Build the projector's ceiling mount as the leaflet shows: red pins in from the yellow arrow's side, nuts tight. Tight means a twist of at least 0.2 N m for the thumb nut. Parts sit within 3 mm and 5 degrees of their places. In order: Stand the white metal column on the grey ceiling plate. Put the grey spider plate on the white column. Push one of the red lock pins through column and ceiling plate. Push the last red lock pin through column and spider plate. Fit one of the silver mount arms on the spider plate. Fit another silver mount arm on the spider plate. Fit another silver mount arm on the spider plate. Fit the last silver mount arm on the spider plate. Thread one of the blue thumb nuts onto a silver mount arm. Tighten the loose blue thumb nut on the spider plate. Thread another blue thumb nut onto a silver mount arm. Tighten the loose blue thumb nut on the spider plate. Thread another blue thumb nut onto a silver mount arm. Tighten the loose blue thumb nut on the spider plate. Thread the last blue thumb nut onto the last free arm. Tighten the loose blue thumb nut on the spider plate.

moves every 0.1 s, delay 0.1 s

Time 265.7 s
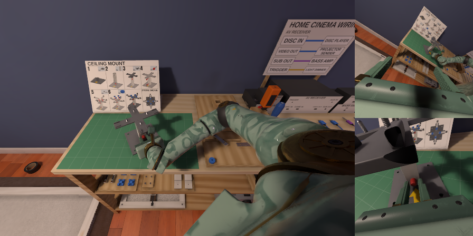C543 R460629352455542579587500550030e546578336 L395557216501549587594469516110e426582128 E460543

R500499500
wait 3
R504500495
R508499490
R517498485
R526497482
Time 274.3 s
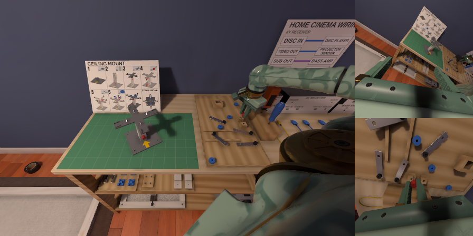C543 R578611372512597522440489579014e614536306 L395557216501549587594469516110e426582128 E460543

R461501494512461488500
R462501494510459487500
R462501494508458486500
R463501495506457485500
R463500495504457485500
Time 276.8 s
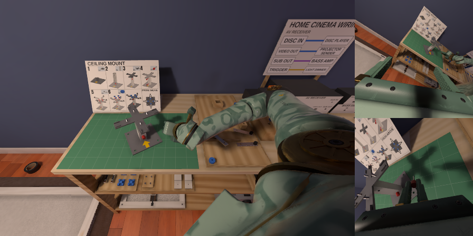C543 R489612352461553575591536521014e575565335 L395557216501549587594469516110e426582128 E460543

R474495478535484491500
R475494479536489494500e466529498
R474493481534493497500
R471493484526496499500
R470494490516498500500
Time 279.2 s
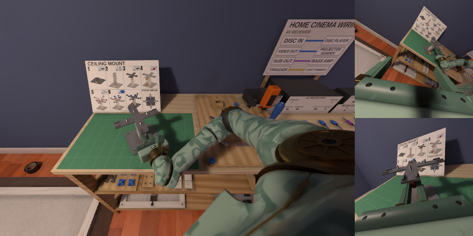C543 R464608345450503586586499550014e549582334 L395557216501549587594469516110e426582128 E460543

R497500505
R498500505
R498499505
R497499505e496495503
R497499505
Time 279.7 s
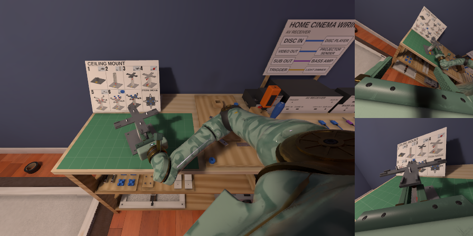C543 R463608348450503586586500551014e548580335 L395557216501549587594469516110e426582128 E460543

R497500505
R498500504
R498499504
R497499505
R497500505
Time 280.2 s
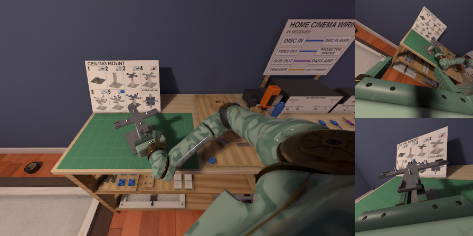C543 R461608350450503586586500550014e547579336 L395557216501549587594469516110e426582128 E460543

R497500504
R498500504
R498499504
R499499503
R499500502
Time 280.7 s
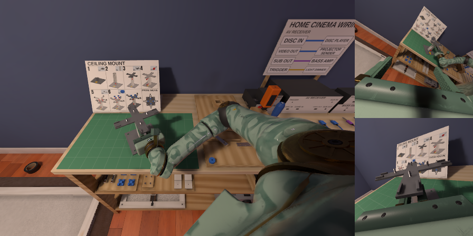C543 R460608352450503586586499550014e546578336 L395557216501549587594469516110e426582128 E460543

R499500502
R499499503
R499499503
R499499503
R499500502
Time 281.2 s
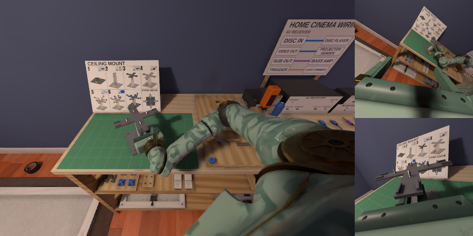C543 R459608353450503586586500550014e546577336 L395557216501549587594469516110e426582128 E460543

hold
R500500500
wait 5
R500500501500500500516
hold
hold
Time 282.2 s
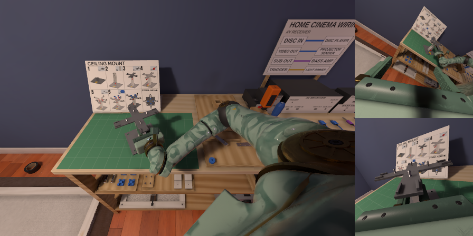C543 R459608353450503586586500550030e546577336 L395557216501549587594469516110e426582128 E460543

hold
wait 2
R503499495
R508500490
R516501484
R525501481
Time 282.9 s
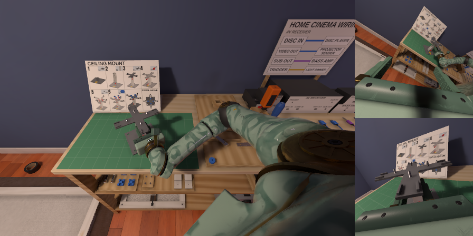C543 R463608349450504586586499550030e549579335 L395557216501549587594469516110e426582128 E460543

R534501485
R541502492500501500500
R547504502496505499500e536493498
R551505511490510497500e537489497
R551505521484517495500e535487497
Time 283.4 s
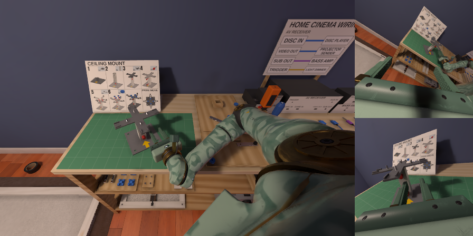C543 R482609346453508588588500547030e566577334 L395557216501549587594469516110e426582128 E460543

R549505527479522495500e531486497
R547505526476524495500e525485497
R546504523475524497500e521484497
R546504517475525498500e520483498
R549504512475526500500e520479498
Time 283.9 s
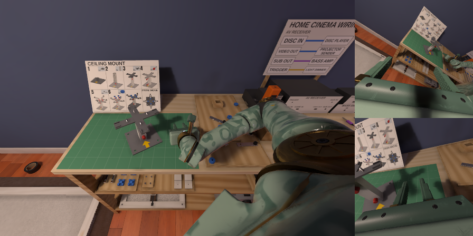C543 R507612358490546588600505508030e580569332 L395557216501549587594469516110e426582128 E460543

R553504506475526501500e525473496
R557503502476526503500
R560502499477526504500
R559504497479524505500
R548510497484518504500
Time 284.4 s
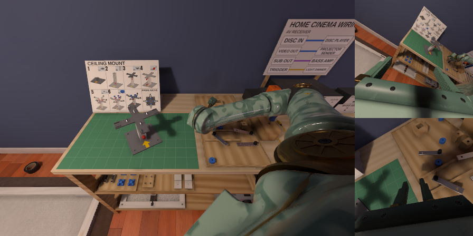C543 R536614360521579558592503462030e597553326 L395557216501549587594469516110e426582127 E460543

R534517499489512503500
R518518500494506502500
R506513500
R501507500
hold
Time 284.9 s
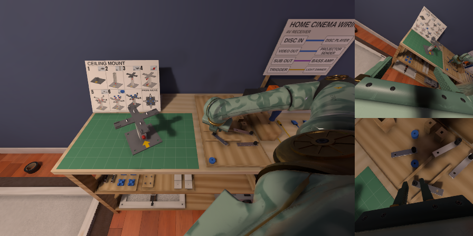C543 R548621359525587543585501448030e601549322 L395557216501549587594469516110e426582127 E460543

hold
hold
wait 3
R500501500499503499500
R500503500498507498500
R501509502497511497500
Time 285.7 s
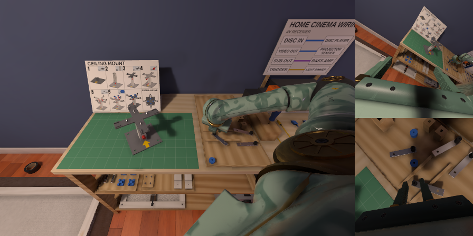C543 R548622359528587540583499444030e600551324 L395557216501549587594469516110e426582128 E460543

R501513503496513497500
R502514502497509498500
R502512501499504499500
R502507501
hold
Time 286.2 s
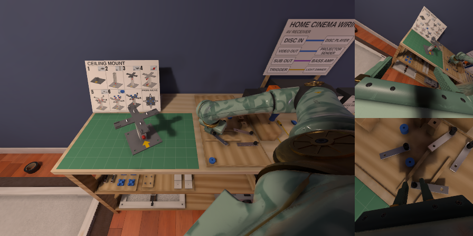C543 R549628361536587533575494434030e595555327 L395557216501549587594469516110e426582128 E460543

hold
R500499499500500500470
hold
hold
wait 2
R500496500
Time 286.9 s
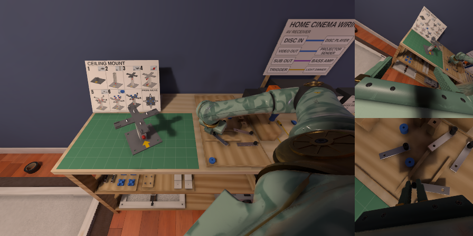C543 R549628360536587533575494434014e595555327 L395557216501549587594469516110e426582127 E460543

R500490500
R500482500
R500478500
R500481500
R501487500
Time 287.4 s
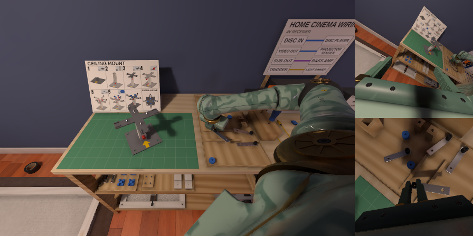C543 R549620360536587533575494434014e597552326 L395557216501549587594469516110e426582128 E460543

R501493500
hold
hold
hold
R495496499500499500500
R489491499500497500500
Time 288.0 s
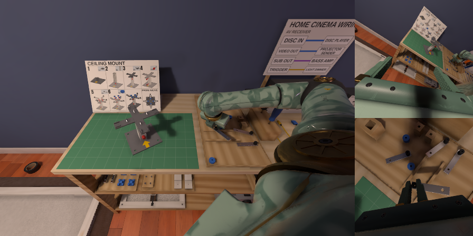C543 R549618360536587533575494434014e597552326 L395557216501549587594469516110e426582127 E460543

R479484498500494500500
R469478496500491500500
R457472495500485501500
R447467494500480501500
R441466493500476502500
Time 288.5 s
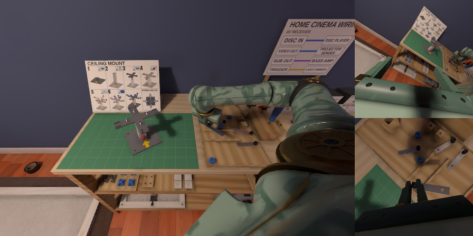C543 R530605358527588540588495452014e587555332 L395557216501549587594469516110e426582127 E460543

R436468492500472502500
R434472491500470502500
R432476491500469502500
R430480490500467503500
R428483489500467503500
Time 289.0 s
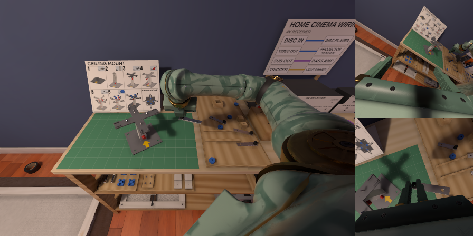C543 R498592355503588547600497499014e564559341 L395557216501549587594469516110e426582127 E460543

R428487489501467503500
R427491488501468504500
R427494488501470504500
R428495488502472504500
R430496488502475503500
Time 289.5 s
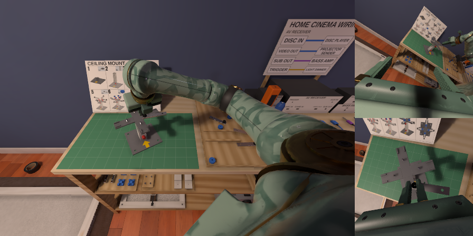C543 R460587349473588540584501554014e536568339 L395557216501549587594469516110e426582127 E460543

R434497488501478503500
R445503490501484503500
R460510493501489503500
R478514497
R493513500
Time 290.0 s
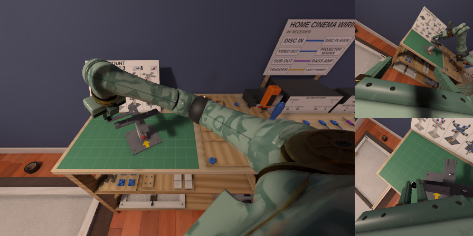C543 R431589344460586530564503577014e518572332 L395557216501549587594469516110e426582128 E460543

R500509501500500501500
R501504500
hold
hold
hold
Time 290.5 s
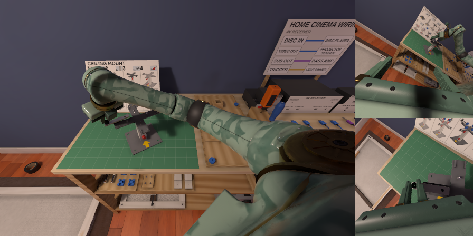C543 R430592344459586530563503577014e519574332 L395557216501549587594469516110e426582127 E460543

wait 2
R501500500
R501501500
R502503499
R502504499
R502504499
R502504499
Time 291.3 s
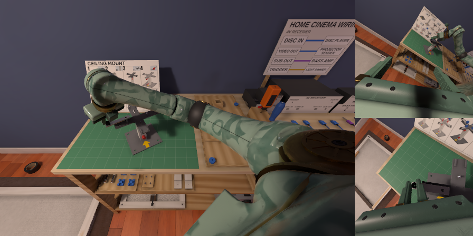C543 R431594344459586530563503577014e519575332 L395557216501549587594469516110e426582127 E460543

R502504499
R502504499501499501500
R501506500
R500499500500500500500
R501496500
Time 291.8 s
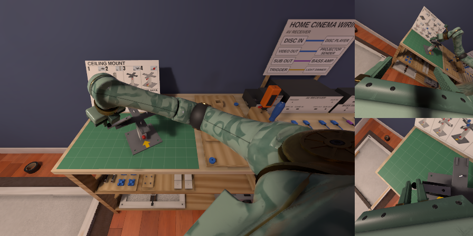C543 R431594343458586531563503578014e520576332 L395557216501549587594469516110e426582127 E460543

hold
hold
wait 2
R500498500
R500496500
R501494500
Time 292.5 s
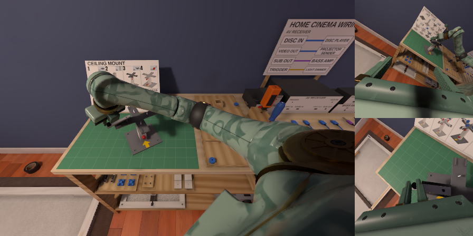C543 R431594343458586531563503578014e520575332 L395557216501549587594469516110e426582127 E460543

R501495500
R501497500
hold
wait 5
R500500499499501500500
R499502499498501501500
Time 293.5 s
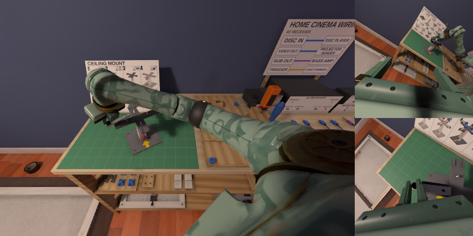C543 R432592344458586531563503578014e520574332 L395557216501549587594469516110e426582127 E460543

R498504500498501501500
R499505500499501501500
R500505499
R500505499
R500505500
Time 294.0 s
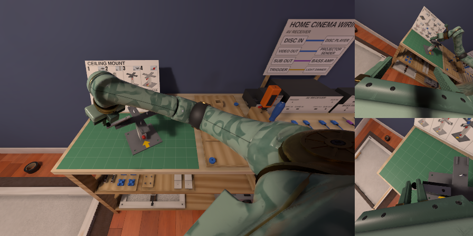C543 R431595343458586530564505577014e520576332 L395557216501549587594469516110e426582128 E460543

R500506500
R501505500
R501505500
R500499500
R501499500
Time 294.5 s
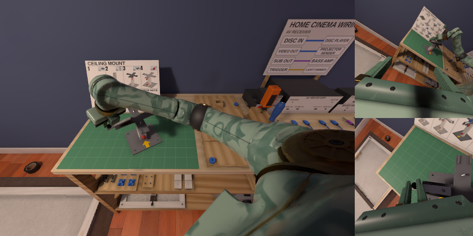C543 R431597343457585530564505577014e521577331 L395557216501549587594469516110e426582128 E460543

hold
hold
hold
hold
R501500500500501500513
hold
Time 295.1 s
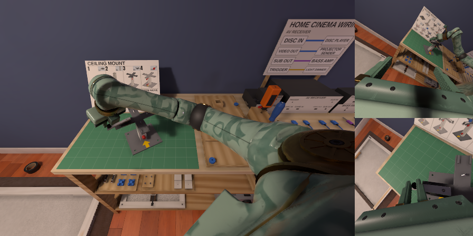C543 R431597343458586530564505576027e521577331 L395557216501549587594469516110e426582127 E460543

hold
hold
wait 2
R501493499
R503487499
R510478500
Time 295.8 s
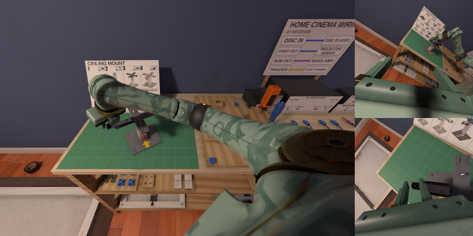C543 R431595343458586530564505576027e521575332 L395557216501549587594469516110e426582127 E460543

R520474503499501500503
R539483509499502499500
R555499515500504498500
R565509519501505497500
R567514520501506497500e561505504
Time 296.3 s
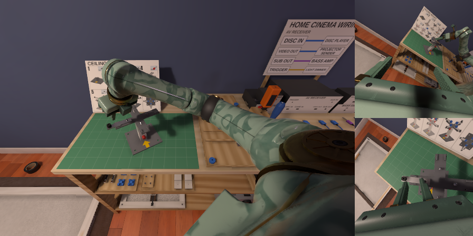C543 R450588347460586532568505574030e539572338 L395557216501549587594469516110e426582127 E460543

R568515520502508496500e562503499
R569516520502509495500e562499495
R569515521503510494500e562492492
R569516521503510494500
R569515521503511494500
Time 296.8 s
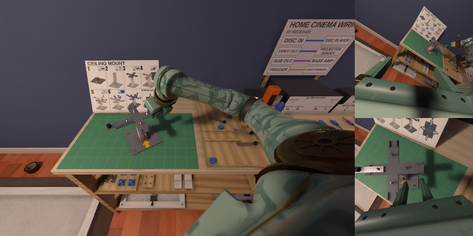C543 R485596358471587541578496563030e572571335 L395557216501549587594469516110e426582127 E460543

R570515520502511494500
R569515520501510495500
R569515520500509496500
R568514519500508498500
R567514519499507499500
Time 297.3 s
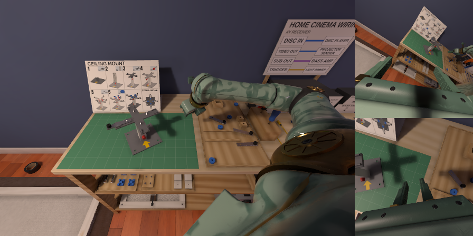C543 R522604368486587547587488548030e601549322 L395557216501549587594469516110e426582127 E460543

R565514518498505501500
R564514518498503504500e515444474
R563513518499502506500
R559513517499501507500
R546517513499500507500
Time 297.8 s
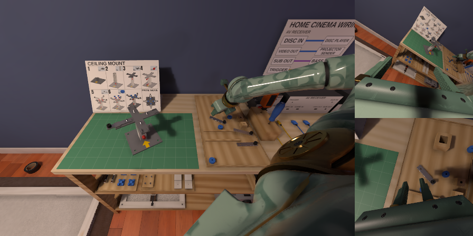C543 R556611378485588546590494542030e609523310 L395557216501549587594469516110e426582128 E460543

R531521510500499506500
R516521505
R505516501
R500508499500500500500
hold
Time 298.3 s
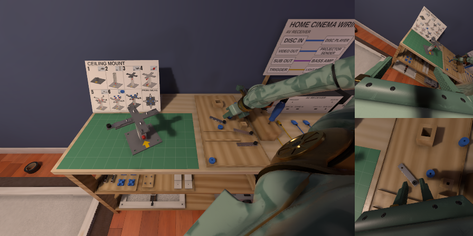C543 R567621381479587545590500543030e609525311 L395557216501549587594469516110e426582127 E460543

R500500500
hold
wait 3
R499504501
R498509502
R498516503500501500500
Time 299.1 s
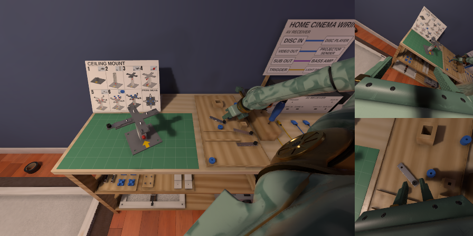C543 R567624382479587545590500543030e608527312 L395557216501549587594469516110e426582127 E460543

R498520503
R498518503
R498512502
R499505501
hold
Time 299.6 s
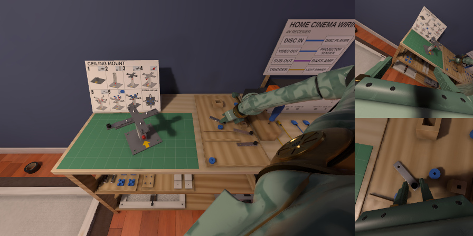C543 R566631383479587545591500542030e608534315 L395557216501549587594469516110e426582127 E460543

hold
R500500500500500500470
hold
hold
hold
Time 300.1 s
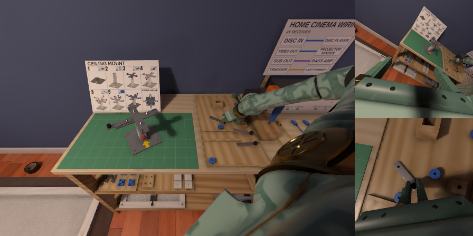C543 R566631383479587545591500542014e608534315 L395557216501549587594469516110e426582128 E460543

R500497500
R500493500
R501486500
R501480500
R500479499
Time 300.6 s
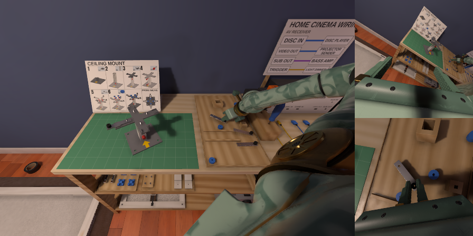C543 R566624383479587545591500542014e608530314 L395557216501549587594469516110e426582128 E460543

R499483499e503490493
R500490500
R500496500
hold
hold
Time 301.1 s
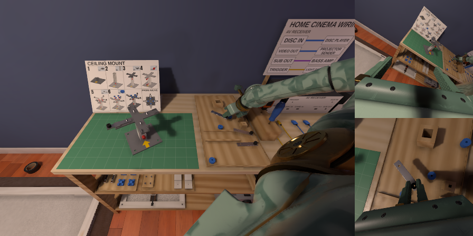C543 R566620383479587545591500542014e609527312 L395557216501549587594469516110e426582127 E460543

R496498498
R491496495500501500500
R482492490499501500500
R472490484498502500500
R462486479496503500500
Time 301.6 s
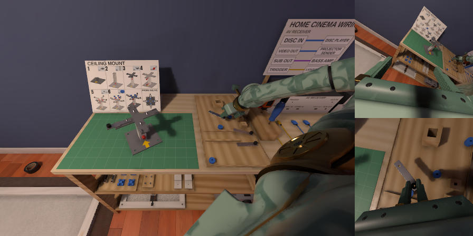C543 R557617378480588544592501540014e609526312 L395557216501549587594469516110e426582128 E460543

R454484474496504499500
R449482471495505499500
R446481470496506498500
R446481470496507498500
R446481471497508498500
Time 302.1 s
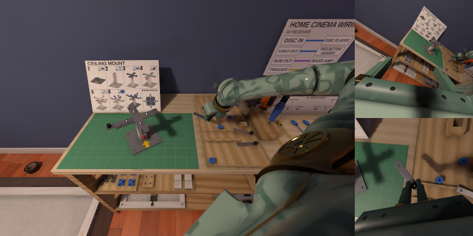C543 R529607363487591539596501529014e605539319 L395557216501549587594469516110e426582128 E460543

R446480471499508498500e461572530
R446480471501507498500e444562532
R444479472502507498500e431543534
R444479472503507499500
R443478472504506500500
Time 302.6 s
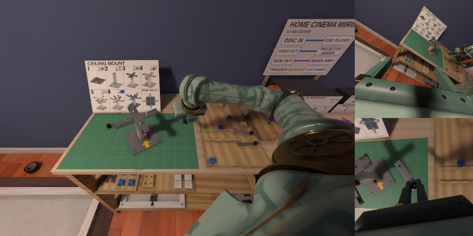C543 R500597348494590543599499516014e576566335 L395557216501549587594469516110e426582127 E460543

R444479472505506501500e426474526
R447480473505506501500e430456520
R452482474504505501500e436452511
R461491479503503502500e449468502
R471501484502502502500e464488498
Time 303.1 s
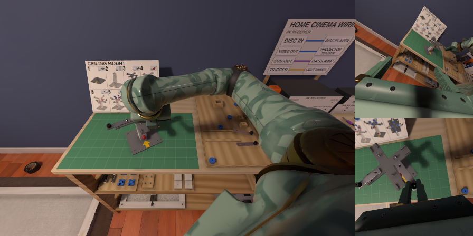C543 R477589336497586551600499508014e541548344 L395557216501549587594469516110e426582128 E460543

R484508491e481503498
R495510497e495509499
R500507499e500508499
hold
hold
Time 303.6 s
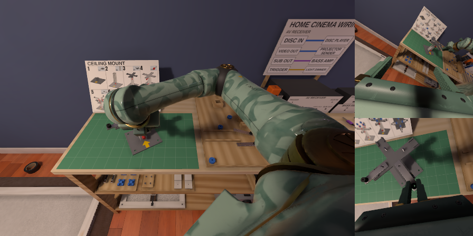C543 R472593334496586551600500507014e536550343 L395557216501549587594469516110e426582128 E460543

hold
hold
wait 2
R500501500
R499502500
R498504500
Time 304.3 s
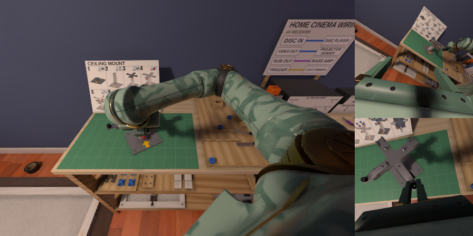C543 R472593334496586551600500507014e536550343 L395557216501549587594469516110e426582127 E460543

R498504500501499500500
R499505500
R500505500
R501506500
R501506500
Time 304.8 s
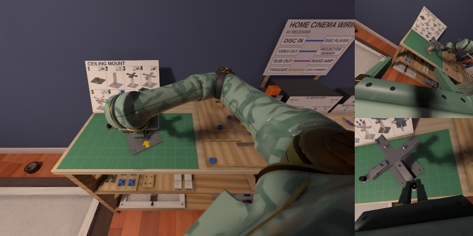C543 R471596334496586552600500508014e535553343 L395557216501549587594469516110e426582128 E460543

R500506501
R500504500
R501499500
hold
hold
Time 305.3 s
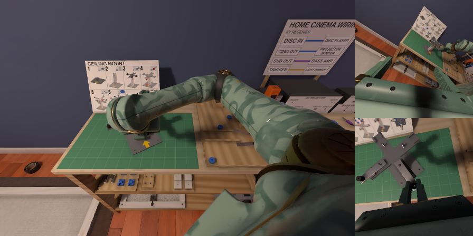C543 R472597334496586551600500508014e536554343 L395557216501549587594469516110e426582127 E460543

R500499500
hold
hold
R500500500500500500513
hold
